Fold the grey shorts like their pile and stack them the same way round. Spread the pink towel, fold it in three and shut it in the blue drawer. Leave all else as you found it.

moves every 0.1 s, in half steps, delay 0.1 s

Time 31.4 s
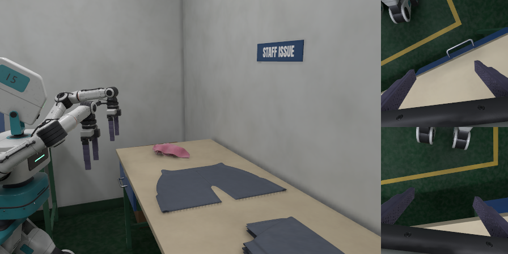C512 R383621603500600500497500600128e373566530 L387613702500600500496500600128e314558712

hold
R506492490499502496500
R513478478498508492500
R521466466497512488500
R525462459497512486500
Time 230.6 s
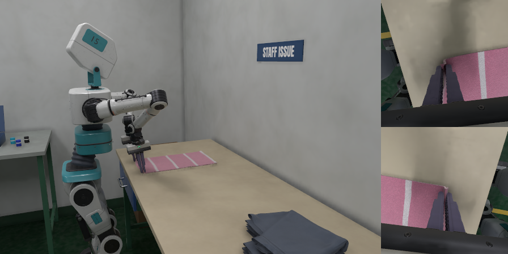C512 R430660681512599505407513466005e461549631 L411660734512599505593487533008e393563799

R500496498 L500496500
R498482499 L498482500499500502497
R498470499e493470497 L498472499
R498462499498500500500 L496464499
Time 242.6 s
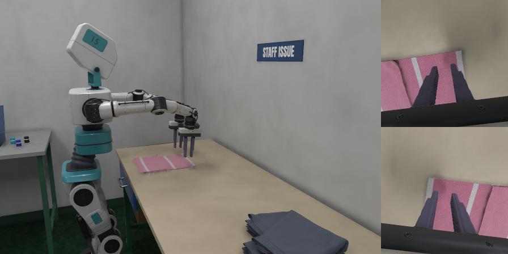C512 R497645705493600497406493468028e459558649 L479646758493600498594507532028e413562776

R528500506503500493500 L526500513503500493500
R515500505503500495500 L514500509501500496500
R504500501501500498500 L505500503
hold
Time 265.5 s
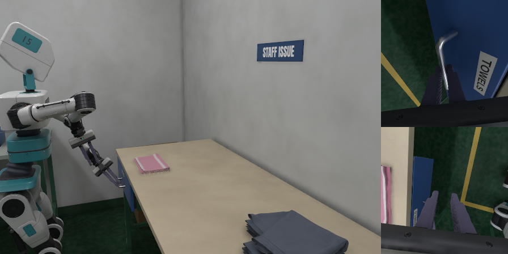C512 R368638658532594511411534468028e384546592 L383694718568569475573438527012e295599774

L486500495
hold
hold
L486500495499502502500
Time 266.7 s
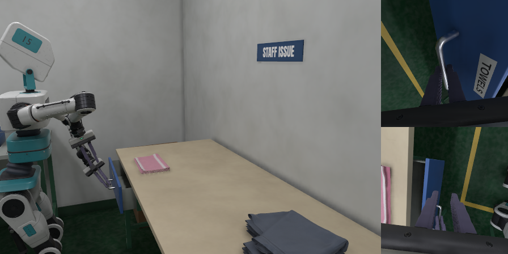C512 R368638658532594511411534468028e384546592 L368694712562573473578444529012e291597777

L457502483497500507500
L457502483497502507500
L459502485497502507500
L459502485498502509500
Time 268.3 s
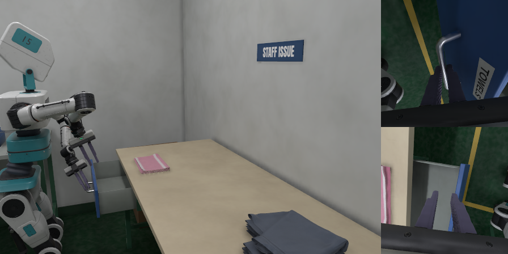C512 R368638658532594511411534468028e384546592 L340694702552580469585457531012e282596780

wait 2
L493502496499502502500
L486502493
L479502490499502504500
L477502489
L477502489499502504500
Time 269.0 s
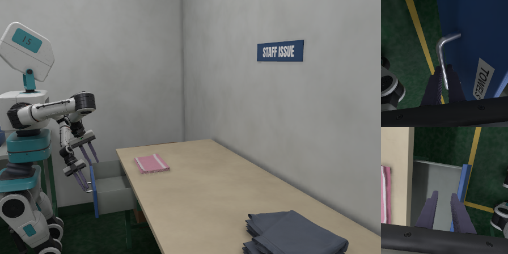C512 R368638658532594511411534468028e384546592 L338694701551580469585459531012e282597780

L475502489
L477504491499502504500
L482504492499502504500
L488504494
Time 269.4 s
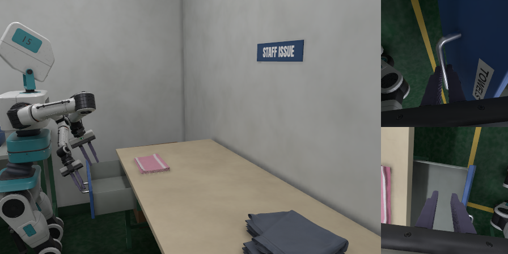C512 R368638658532594511411534468028e384546592 L333694700549581468586460532012e279597780

hold
hold
hold
L493504496499500504500
L484504493
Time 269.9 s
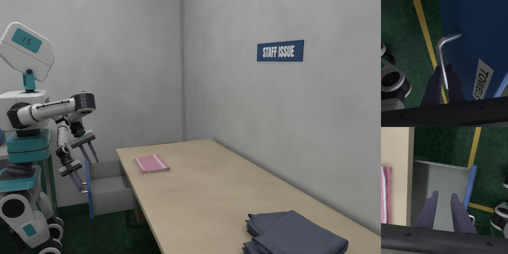C512 R368638658532594511411534468028e384546592 L332694699549581468586461532012e279597780

L477504491499502504500
L475504489499502504500
L477504489499502504500
L477504491499502504500
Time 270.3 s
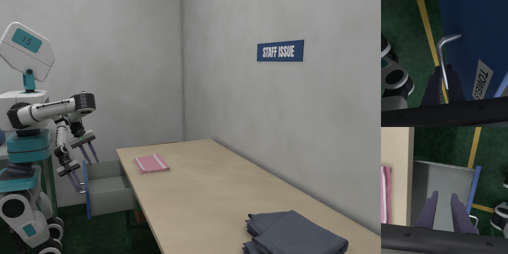C512 R368638658532594511411534468028e384546592 L327694698547582467587463532012e277598780

L477504491499502504500
L479504490499500504500
L488504494499500504500
hold
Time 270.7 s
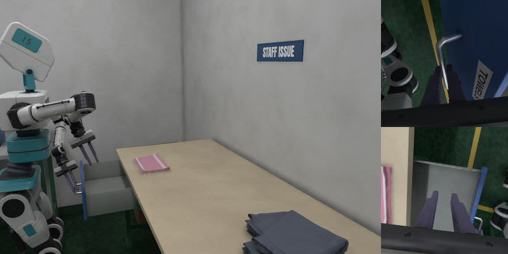C512 R368638658532594511411534468028e384546592 L323694696545583466588465532012e276598780

hold
L500504498500502502520
hold
hold
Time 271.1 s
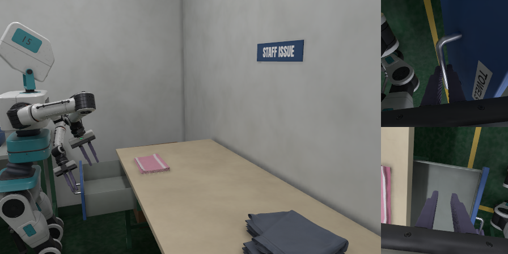C512 R368638658532594511411534468028e384546592 L323694696545583466588466532012e276598780

hold
hold
hold
hold
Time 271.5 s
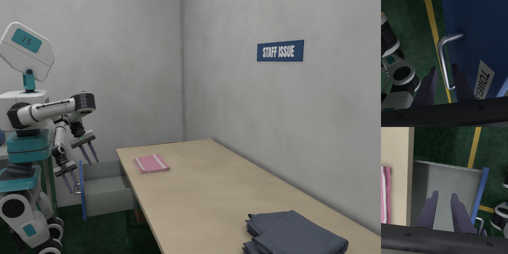C512 R368638658532594511411534468028e384546592 L323695696544583466589466532032e277598780

hold
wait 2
L500498502
L493486506
L486474511
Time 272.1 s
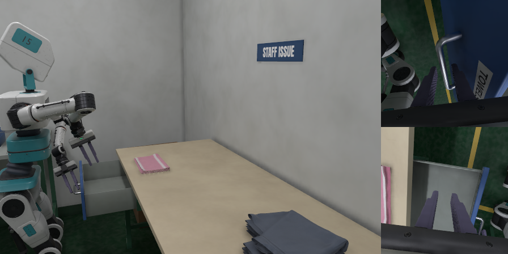C512 R368638658532594511411534468028e384546592 L323693696544583466589466532032e276597781

L483468514
L482466512
L488462511499498506500e495464515
L492458510497498515500
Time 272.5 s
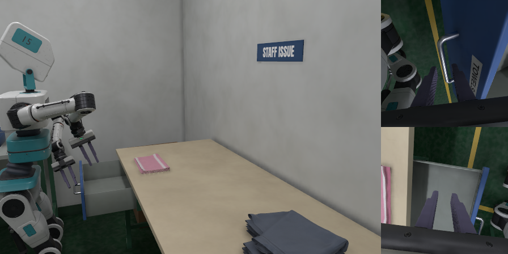C512 R368638658532594511411534468028e384546592 L319687699543584466589467532032e272592783

L496454509496500519500
L498450509497500521500e503456514
L500448508501498520500
L504446507502498518500
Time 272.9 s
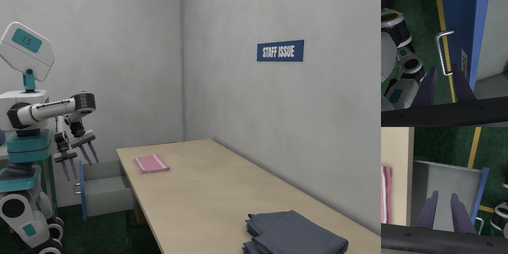C512 R368638658532594511411534468028e384546592 L319674701530589465593482534032e274580787

L513444511504498518500
L521444511506498517500
L527448512506500517500
L529454512506500515500
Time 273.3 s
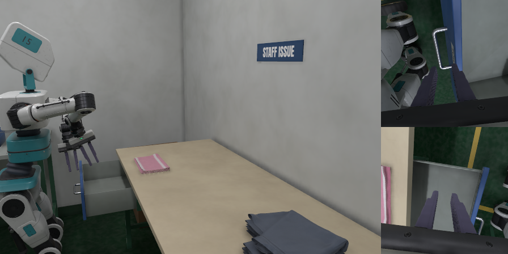C512 R368638658532594511411534468028e384546592 L322663704520593469594491534032e278573788

L520472508
L505492503502500501500
hold
hold
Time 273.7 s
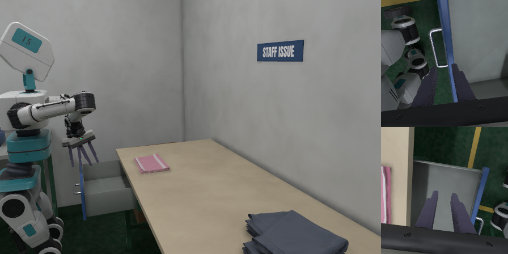C512 R368638658532594511412534468028e384546592 L326658705516594471594495534032e283569788

R514500505500500502527 L522486507502500501523
R525500511499500502500 L546470514507500504500
R532500513499500502500 L557470517510498506500
R537500516499500504500 L562474520509498504500
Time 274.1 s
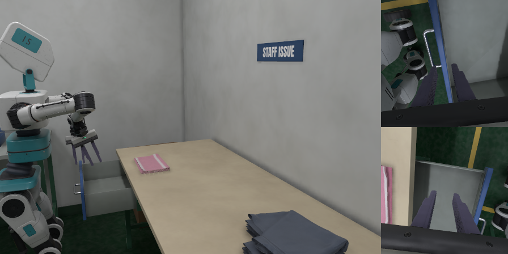C512 R372638660531594511411533468047e384546592 L332654707514596474594496534034e287566787

R541498517499500504500 L567478521509500504500e548474487
R541500519499500504500 L571480520509500504500e549472480
R545500518499500504500 L571484520509500504500e547480481
R548500520499500504500 L571484520509500502500e544482479
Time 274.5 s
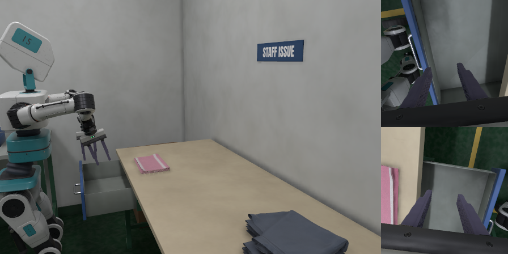C512 R382638664527596509410529468055e384546591 L349649712510598482594497534055e301560783

R550502521499500504500 L573484522508500500500
R551502523499500504500 L571486522508498500500
R553504523499500506500 L571488522506498501500
R555504524497500507500 L569488523506500501500
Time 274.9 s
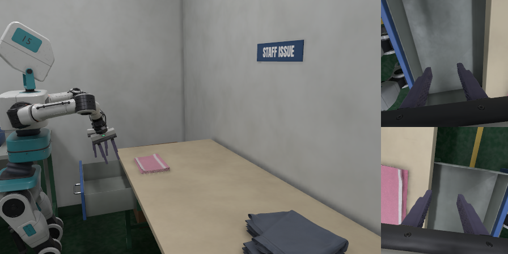C512 R392638668523597508409525467055e385547592 L363646717509599487594496534055e307558779

R555506524497500505500 L567490521508500500500
R555508524499500504500 L567492521508500498500
R553512523499500506500e502514528 L564496520508500498500e536494469
R553514523499500506500e501514533 L562502520508498500500e536498469
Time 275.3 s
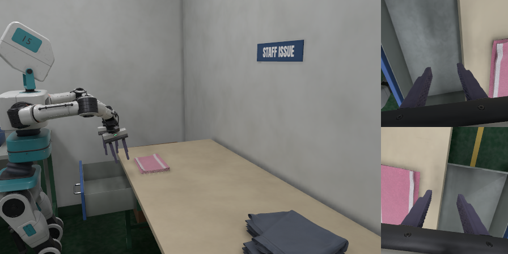C512 R406641674517598506407519467055e386551599 L380644722508599493594495534055e318557772

R552516521499500504500 L560506521506498501500e534502469
R548518520497500505500 L558510519506500499500
R543522519497500505500 L556514518506500499500
R541524517499500502500 L554518518506500499500
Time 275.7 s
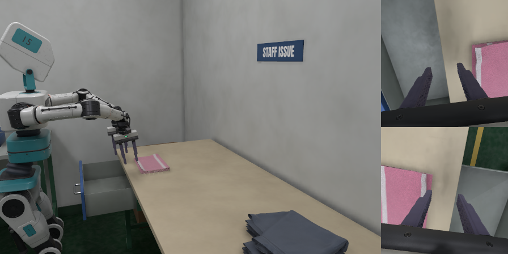C512 R416644678513599504407514467055e386555605 L392645726508600497594494534055e324558766

R538528514500500502500 L552522519
R536530512500500502500 L551524517504500499500
R532528513499500502500 L547526516506500499500
R529526512499500502500 L544524514
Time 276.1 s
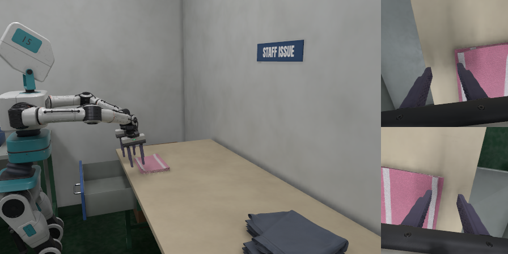C512 R425651682510599503406510466055e384564615 L404651730507600501594493534055e332564756

R525526509 L542524515503498497500
R520522508500500502500 L538524512
R514512505 L524514507
hold
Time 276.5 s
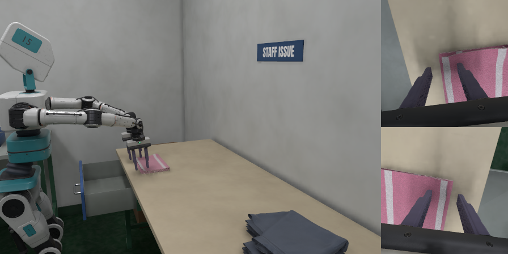C512 R429656683508600503406508466055e383568621 L412656732508600502594492534055e336568750

hold
L500498500502500500500
hold
L500502500
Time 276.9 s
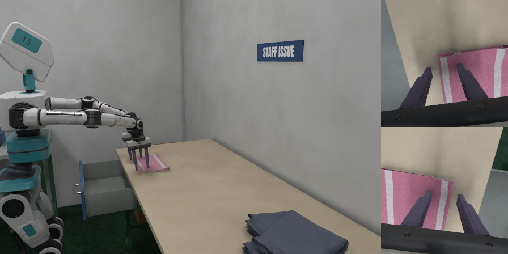C512 R429656683508600503406509466055e382569622 L412656732508600503594491534055e336569749

R500504500 L500506500
R500510500 L500510500
R500514500 L500512500
R500514500 L500514500
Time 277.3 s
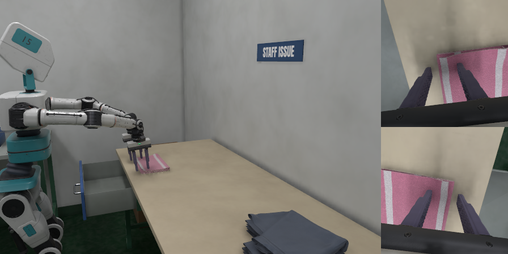C512 R429657683508600503406509466055e382570622 L412657732508600503594491534055e336570748

R498514500 L500514500
R500512500 L498512500
R500510500 L498510500
Le500494498
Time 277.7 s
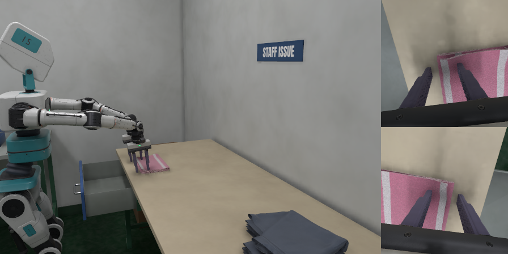C512 R429659683509600503406509466055e382571622 L412659732509600503594490534055e336571748

hold
hold
R502508501501500496495 L502508501501500498495
R505508503502500491500 L505508503502500491500
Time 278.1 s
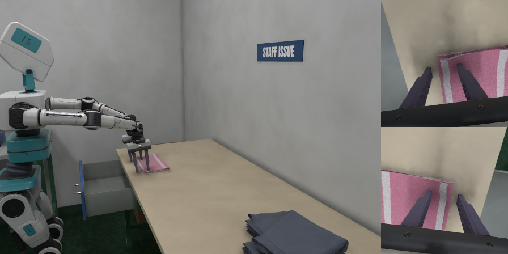C512 R429659684511599504406512467055e382571621 L412659732511599504593489534055e336569748

R507506503504500489495e507488484 L507506504504500489495
R509506502504500489500 L507506504504500491500
L505508503503500493495
R504508499501500498495 L502508501501500498495
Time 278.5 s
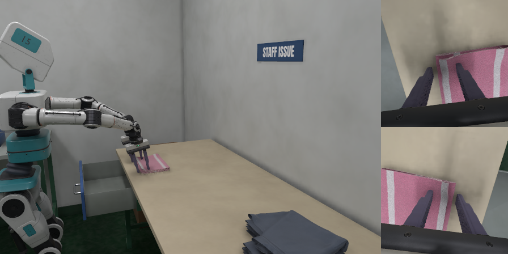C512 R430659684518598506408519467050e383569619 L413659733518598507592481534047e334568752

L500508502500500500495
R502508500500500500497
hold
hold
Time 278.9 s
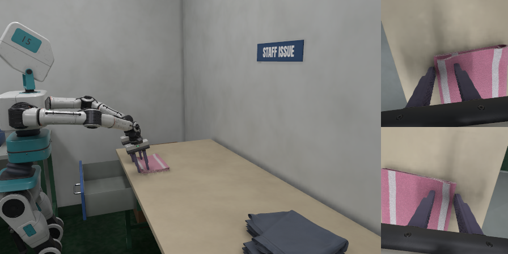C512 R431659684518598507408520467042e383568618 L413659733518598507592480534042e334568752

R504508501500500500495 L505508503500500500495
R506506501 L507506503
R509506502500500498495 L507506503500500500495
R509506502501500498500 L507506503501500498500
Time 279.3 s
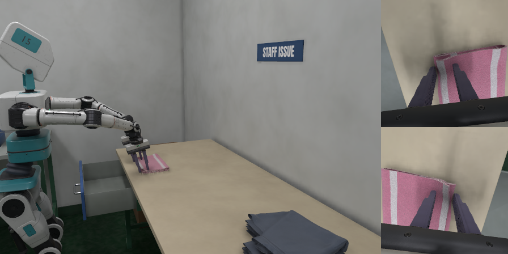C512 R432659685519598507408520467033e383569619 L415659733519598507592480534033e335568751

R504504499502500500496 L502504501501500498496
R504504499500500500500 L502506501500500500500
hold
R501506498
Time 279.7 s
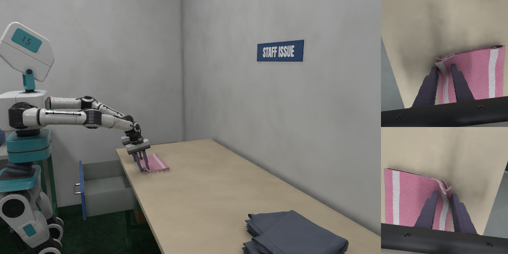C512 R432659685520598508408521467029e383569618 L415659733520598507592479534029e335568752

hold
R501506498499500502495 L500506502500500502495
R504506499 L502506501
R506506501500502500495 L505506503499500502495
R508504500 L507506504
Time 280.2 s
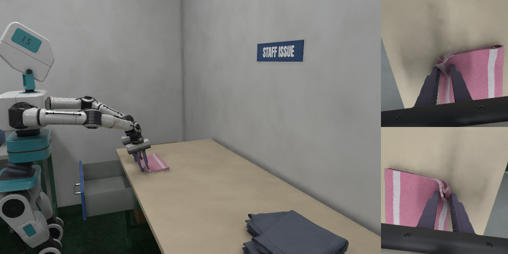C512 R433659685520598507408521467020e383569619 L416659734520598507592479533020e335569751

R508506500498500500495 L505506503500500502495
L503506503
R502506500500500502495 L500508502500500500495
hold
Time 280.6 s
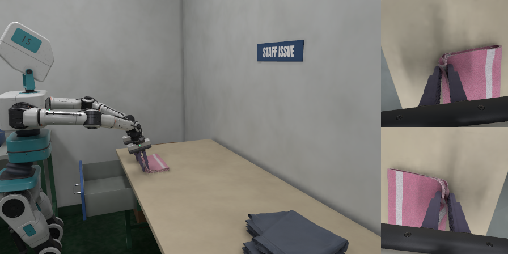C512 R434659685520598507408521467016e383569620 L417659734520598507592479534015e336569750

R501508498498500500496 L499508502500500502497
hold
L496508501500500502497
hold
